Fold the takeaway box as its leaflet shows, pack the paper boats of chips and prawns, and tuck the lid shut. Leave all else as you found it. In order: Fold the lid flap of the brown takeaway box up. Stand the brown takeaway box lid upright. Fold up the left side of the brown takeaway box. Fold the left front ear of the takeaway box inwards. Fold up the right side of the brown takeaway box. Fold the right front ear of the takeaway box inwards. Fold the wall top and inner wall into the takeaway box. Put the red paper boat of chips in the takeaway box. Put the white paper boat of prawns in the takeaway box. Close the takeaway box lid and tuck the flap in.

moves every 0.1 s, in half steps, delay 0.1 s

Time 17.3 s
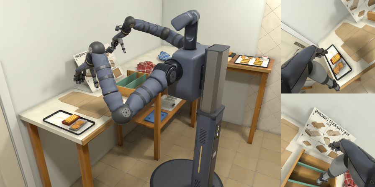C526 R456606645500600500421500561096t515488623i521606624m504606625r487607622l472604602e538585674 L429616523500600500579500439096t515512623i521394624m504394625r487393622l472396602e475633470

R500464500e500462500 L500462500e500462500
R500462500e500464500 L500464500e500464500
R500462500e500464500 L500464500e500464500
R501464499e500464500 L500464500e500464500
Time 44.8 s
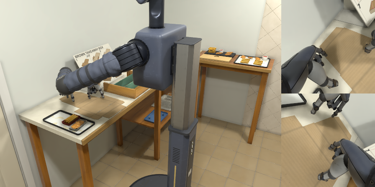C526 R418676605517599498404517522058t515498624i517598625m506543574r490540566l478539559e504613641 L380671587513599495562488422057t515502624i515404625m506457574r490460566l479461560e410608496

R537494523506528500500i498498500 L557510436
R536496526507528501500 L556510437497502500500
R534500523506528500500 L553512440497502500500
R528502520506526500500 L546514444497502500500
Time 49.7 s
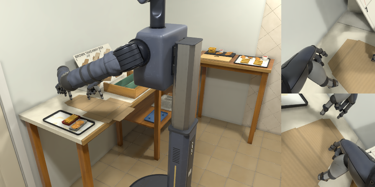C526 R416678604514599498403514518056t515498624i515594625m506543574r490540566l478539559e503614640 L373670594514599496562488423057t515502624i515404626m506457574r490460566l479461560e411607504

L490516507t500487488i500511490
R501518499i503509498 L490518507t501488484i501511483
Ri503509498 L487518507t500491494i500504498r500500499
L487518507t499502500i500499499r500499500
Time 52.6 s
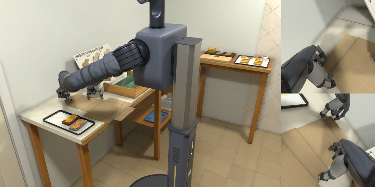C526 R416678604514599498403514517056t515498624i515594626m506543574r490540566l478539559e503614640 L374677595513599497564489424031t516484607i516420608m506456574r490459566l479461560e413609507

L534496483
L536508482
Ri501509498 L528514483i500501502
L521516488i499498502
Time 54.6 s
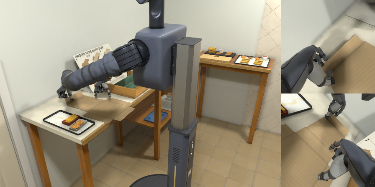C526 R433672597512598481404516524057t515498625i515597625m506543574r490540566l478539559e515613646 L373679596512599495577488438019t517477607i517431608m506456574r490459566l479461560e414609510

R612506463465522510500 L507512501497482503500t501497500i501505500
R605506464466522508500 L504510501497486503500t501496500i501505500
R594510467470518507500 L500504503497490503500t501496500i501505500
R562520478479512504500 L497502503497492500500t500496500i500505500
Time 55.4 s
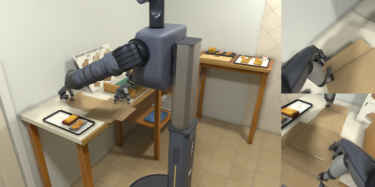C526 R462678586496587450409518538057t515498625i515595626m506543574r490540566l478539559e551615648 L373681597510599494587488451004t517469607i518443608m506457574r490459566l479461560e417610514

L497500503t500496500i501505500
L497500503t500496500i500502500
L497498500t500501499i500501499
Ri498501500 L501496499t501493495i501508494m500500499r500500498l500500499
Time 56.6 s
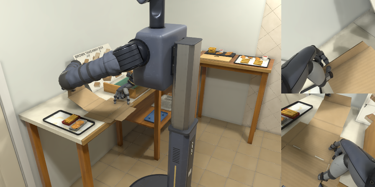C526 R462678586494587451409515538057t515498624i515596625m506543574r490540566l478539559e552616647 L380660594503600499587497452000t518464607i520451607m507456567r491459560l479460554e410605504

L558414468507500513500
L568424461507500513500m500499498r500499498l500499498
L575436457507500513500
L581448454505500514500
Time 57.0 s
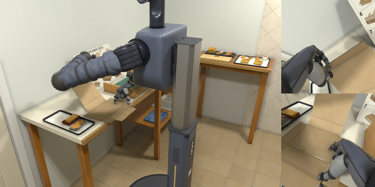C526 R462678586494587451409515538057t515498624i515596626m506543574r490540566l478539559e552616647 L393642586492600505587510452000t518464607i520451607m507456564r490459557l479460552e406601493

L584460454504500513500m500499499r499499499l500499499e496496479
L581474457506500511500e497500486
L565488464504500510500e501508493
L503504497501500504500e501504499
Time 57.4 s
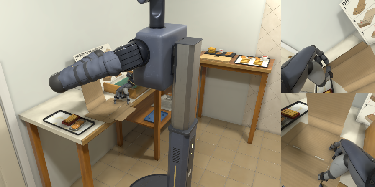C526 R462678586494587451409515538057t515498624i515596626m506543574r490540566l478539559e552616647 L411634577481598510585521453000t518464607i520451607m507455563r490458556l478459551e406601488

L437520533e499494504
L410538548e500498508
L409552550499500496500e504506516
L413564549496500493500e507510524
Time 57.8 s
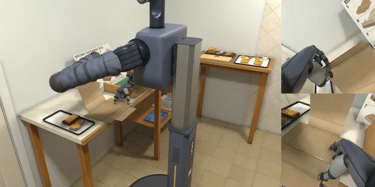C526 R462678586494587451409515538057t515498624i515596626m506543574r490540566l478539559e551616647 L399638583480598510585522453000t518464607i520451607m507455563r490458556l478459551e406601488

L420568544494500489500e508510531
L452546528
L483518511
hold
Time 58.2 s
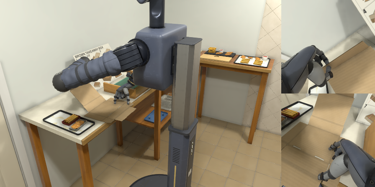C526 R462678586494587451409515538057t515498624i515596626m506543574r490540566l478539559e552616647 L386649590486599507587515452000t518464607i520451607m507455563r490458556l478459551e407603494

L499500501
hold
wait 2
L497502503
Lt503478483i504516487r500499500
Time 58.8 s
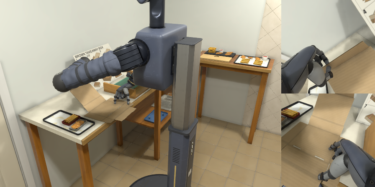C526 R462678586494587451409515538057t515498624i515596625m506543574r490540566l478539559e552616647 L386649590486599508587516453000t518464607i520451607m507455563r490458556l478459551e407603494

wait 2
L494500503t501488492i502509494
L491500503t500501500i500501500r500501500
L489500503t500502500i500499500
Ri497500499 L486500497500502497500t500503500i500497501
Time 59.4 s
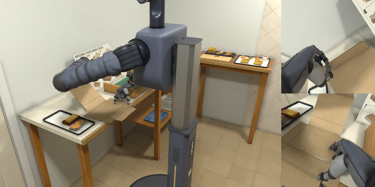C526 R462678586494587451409515538057t515498624i515596625m506543574r490540566l478539559e552616647 L385649591486599508586516452000t518465607i519451608m507455563r490458556l478459551e407603494

L475504474504510490500t500503500i499496501
L465510450510516482500t500507499i499489500m500501503r500501502l500501501
L468518439513520476500t499513499i498482499m500501506r500502503l500501503
L477526442514522475500t497519504i498480499m500502507r500501506l501502506
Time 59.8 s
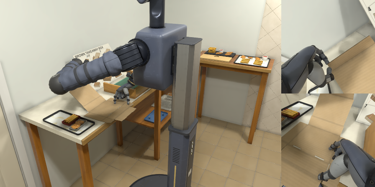C526 R462678586494587451409515538057t515498624i515596625m506543574r490540566l478539559e551616647 L380650584496599513584510446007t518471607i518442608m507455565r490459557l478459551e406602485

L492540455514522472500t497516511i497476511m500501507l500500504e504498432
L506558466514524469500t498518516i498481517r500500503l500500502e508504448
Ri498499500 L516570470516524468500t502512512m499500503r500500502l500500502e512514461
L523576475517524466500t501505506i500496506r500500502
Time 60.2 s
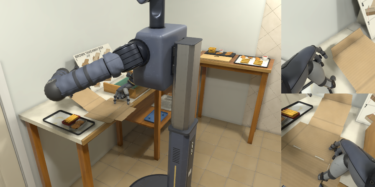C526 R462678585494587451409515538057t515498624i515596625m506543574r490540566l478539559e551616647 L381660574520595522574500432045t515494621i515413622m507457573r490460563l478460556e407603470

Ri498499501 L526574480516524468500i500497502m500500501r500500502
L527566488514522472500t500500501r500500502l501500502
L532544510510514482500i500499500
L536520529506506492500t499501500r500500501
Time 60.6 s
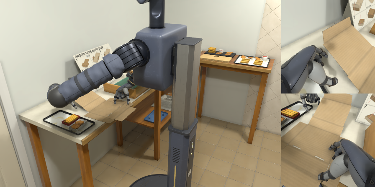C526 R462678586494587451409515538057t515498624i515596626m506543574r490540566l478539559e551616647 L388675571545585527561493421049t516497625i515409626m506457574r490460565l479460559e410609468

L539494526503502494500
L542474512503502494500
L543452492
Ri498501499 L546438475503502497500e493464450
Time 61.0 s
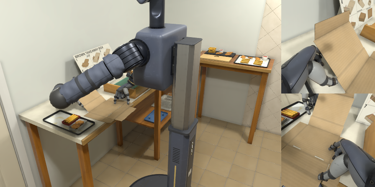C526 R462678586494587451409515538057t515498624i515595626m506543574r490540566l478539559e551616647 L397672575549583529559493419049t515497625i515409626m506457574r490460566l479460559e411611468

L551440464501504499500
L557448458499504499500
L561458457499504499500
L566470455500506497500
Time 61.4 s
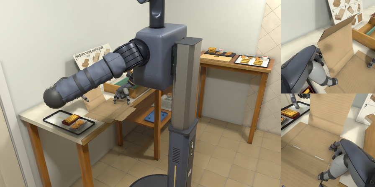C526 R462678586494587451409515538057t515498624i515596625m506543574r490540566l478539559e551616647 L409659566549582528557494418049t515497625i515409626m506457574r490460566l479460559e411604456

L571488453500506497500
Ri497500500 L571504453500506500500
L568522458500506500500
L563534464499506499500i500502500
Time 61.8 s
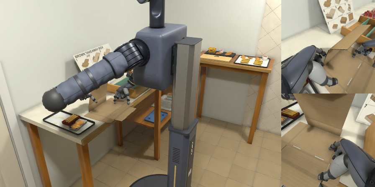C526 R462678586494587451409515538057t515498624i515596625m506543574r490540566l478539559e551616647 L425657556550582527554494416050t515497625i515408625m506457574r490460566l479460559e415601445

L548540472
L533540482499504499500
L523536486
L511528492500502500500
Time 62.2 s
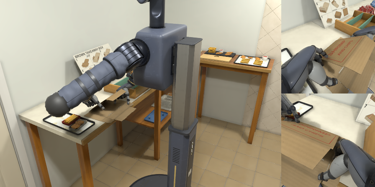C526 R462678586494587451409515538057t515498624i515596625m506543574r490540566l478539559e551616647 L435665550552582524551493415049t515497625i515409625m506457574r490460566l479460559e419604440

L486500508e489492508
Ri497499500 L460476522
L440464530i499502500
L432468528i499500500
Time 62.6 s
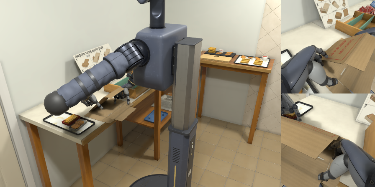C526 R462678586493587451409515538057t515498624i515596625m506543574r490540566l478539559e552616647 L430663552552582525551494414049t515497625i515410625m506457574r490460566l479460559e418603441

L428480520i500499500
L426490510
L429498494
L439506481
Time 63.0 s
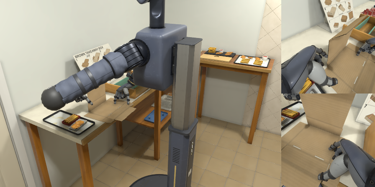C526 R462678586494587451409515538057t515498624i515596626m506543574r490540566l478539559e552616647 L415659555552582524551493414049t515497625i515409625m506457574r490460566l479460559e414600446

L463506485
L487502496
L497502500500500500500
hold
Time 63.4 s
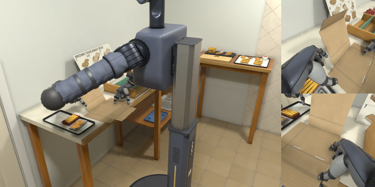C526 R462678586494587451409515538057t515498624i515596626m506543574r490540566l478539559e552616647 L409659553552582524551493414049t515497625i515409625m506457574r490460566l479460559e414599445

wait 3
Ri497500499 L500500500
hold
hold
L499502501
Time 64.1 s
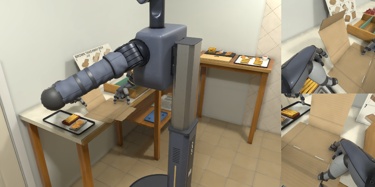C526 R462678586494587451409515538057t515498624i515596625m506543574r490540566l478539559e551616647 L409659553552582524551493414049t515497625i515409625m506457574r490460566l479460559e414599445

hold
Ri498499500
L507508499500512511500t500497497i500507490
L526522492500530531500t501492491i501512483
L540530489500544542500t500488483i501511484
L541532488499548545500t500490485i500504492
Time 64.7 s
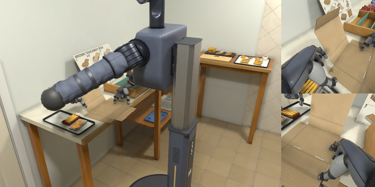C526 R462678586494587451409515538057t515498624i515596625m506543574r490540566l478539559e551616647 L411662551545587519542498409040t516493621i515419616m506457574r490460566l479460559e414600444

L540532489501548544500t500495492i501503498e499498501
Ri498499501 L540532489502548540500t500498497i500503499
L535530490502548534500
L533530490503548525500t500495499i501506499m500500498r500500498l500500499
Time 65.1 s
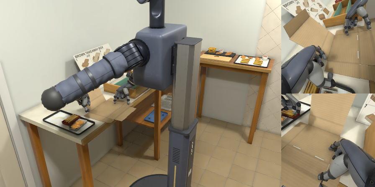C526 R462678586494587451409515538057t515498624i515596625m506543574r490540566l478539559e551616647 L419669548518598508505507400027t516483607i516425608m506457574r490460566l479460559e414600445

L531530492503550517500t500498500i500501500m500499500r500499500l500501500
Ri497499500 L527528493504550513500t500495499i500504499m500500499r500500499l500500499
L523530495503542509500t500501500i499497501m500500501r500500501l500500501
L516536496501532504500m500500501
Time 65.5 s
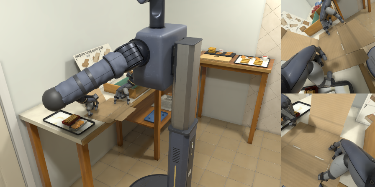C526 R462678586494587451409515538057t515498624i515595626m506543574r490540566l478539559e551616647 L426675546505600507467508406022t516479606i517428607m506456573r490460565l479461559e414602447

L510536499501520504500
Ri498500499 L504530501i500499500
L501522501
L499520501
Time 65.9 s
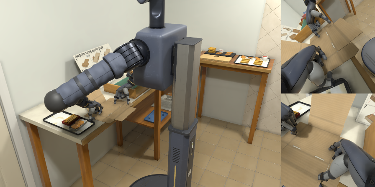C526 R462678586494587451409515538057t515498624i515596626m506543574r490540566l478539559e551616647 L429682546503600507452508413025t516481606i516426608m506456574r490460566l478461560e414605450

L501522504500500497500
L504522510t500499500
L506520511
Ri497497500 L506520511t501498500
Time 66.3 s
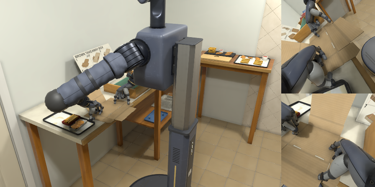C526 R463678585494587451409515538058t515498624i515597625m506543574r490540566l478539559e551616647 L429683547502600506452506412026t516482607i516426608m506456574r490460566l478461560e414606452

L504516507
hold
hold
hold
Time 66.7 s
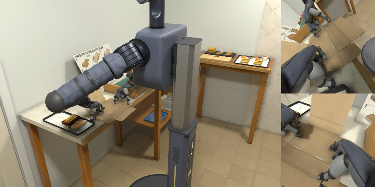C526 R462678585494587451409515538057t515498624i515596625m506543574r490540566l478539559e551616647 L430684548503600506452507413024t517480606i516425608m506456574r490460566l478461560e414607453

L503506506
L504508510
Ri498498501
Lt501499501
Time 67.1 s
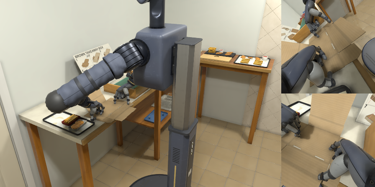C526 R462678585494587451409515538057t515498624i514596625m506543574r490540566l478539559e551616647 L430684549503600507452507413025t517481606i516425608m506456574r490460566l478461560e414607453

hold
hold
L503508506
Ri499498500
L503508506
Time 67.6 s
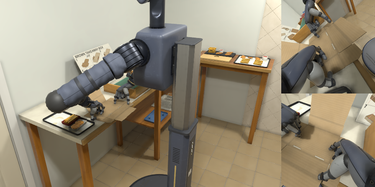C526 R462678585494587451409515538057t515498624i515596626m506543574r490540566l478539559e551616647 L430684549503600507452507413025t517481606i516425608m506456574r490460566l478461560e414607454

hold
hold
hold
L501500504
L503492506
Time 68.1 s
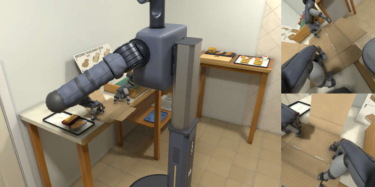C526 R462678586494587451409515539057t515498624i515596626m506543574r490540566l478539559e551616647 L431684549503600507452507413025t517481606i516425608m506456574r490460566l478461560e414607454

L501486504t500498501
L500484503t499500500
L500490503
L499496501
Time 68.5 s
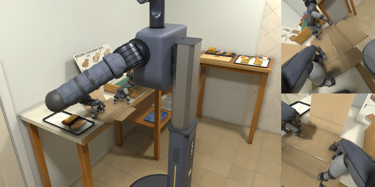C526 R462678586494587451409515539057t515498624i516595626m506543574r490540566l478539559e552616647 L431681550503600507452508413024t517480607i516425608m506456574r490460566l478461560e413607453

Ri497499500
hold
Ri497499499 L496498499
L489480483e497478483
L482464470
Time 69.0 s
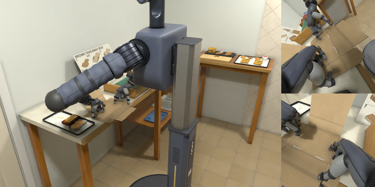C526 R462678586494587451409515538057t515498624i515596625m506543574r490540566l478539559e551616647 L431681550503600507452508413024t516480607i516425608m506456574r490460566l478461560e413606453

Ri497499500 L483468474
L490482484
L494492494
L497498500
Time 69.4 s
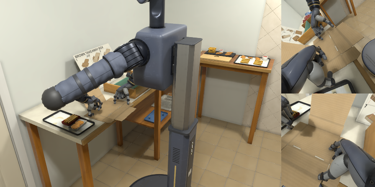C526 R462678585494587451409515538057t515498624i515596625m506543574r490540566l478539559e551616647 L428674544503600507452508413024t516480607i516425608m506456574r490460566l478461560e413601447

hold
Ri498499501
L499504501
L500518506
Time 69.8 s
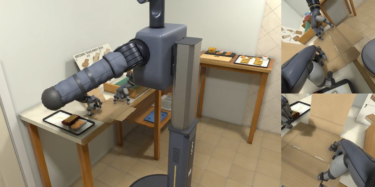C526 R462678586494587451409515538057t515498624i515596625m506543574r490540566l478539559e551616647 L428674544503600507452508413024t516480607i516425608m506456574r490460566l478461560e413601447

L503532509
L503540509
L503540509
L501532504
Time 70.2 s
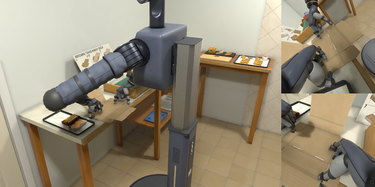C526 R462678586494587451409515538057t515498624i515595626m506543574r490540566l478539559e551616647 L429680545504600507452508413024t516480607i516425608m506456574r490460566l478461560e414604449

Ri498500499 L500524503
L497520497
Lt500502500
Ri497499500 Lt500502500
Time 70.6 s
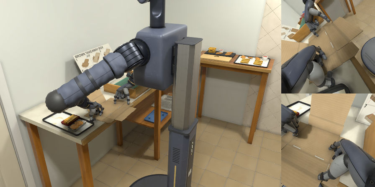C526 R462678586494587451409515538057t515498624i515596625m506543574r490540566l478539559e551616647 L429684546503600507452507413023t516479606i516425608m506456574r490460566l478461560e414606451

Ri497499500
hold
L500504506t501503501
L504504513
L504504513
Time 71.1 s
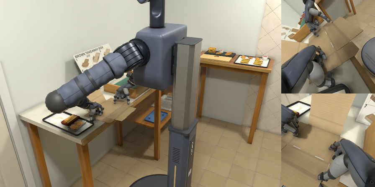C526 R462678586494587451409515538057t515498624i515596625m506543574r490540566l478539559e551616647 L429684546503600507452508413024t517480606i516426608m506456574r490460566l478461560e414607451

hold
L503506506
L503506506t500499500
Lt500498500
hold
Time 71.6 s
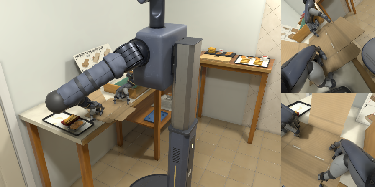C526 R462678585494587451409515538057t515498624i515596625m506543574r490540566l478539559e551616647 L430684547503600507452507412027t517483607i516426608m506456574r490460566l478461560e414607452

Lt500497499
L503500506
Ri498498501 L504492507t500497499
L504484510t500497499
L504480510
L504484510t500496498
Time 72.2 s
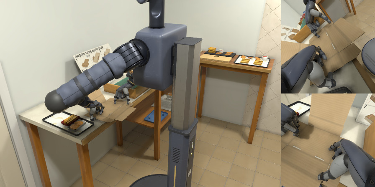C526 R462678586494587451409515539057t515498624i514595626m506543574r490540566l478539559e552616647 L430683548503600507452507413027t518483607i516426608m506456574r490460566l478461560e414606452

Ri499500499 Lt500495498
hold
Lt499495497
L503496509
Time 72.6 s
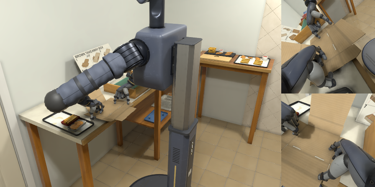C526 R462678586494587451409515539057t515498624i515595625m506543574r490540566l478539559e552616647 L430681548503600507452507413026t518482607i516426608m506456574r490460566l478461560e414606452

L505486514t500495497
L511474523t500495497
L515470530e487490518
L517474534
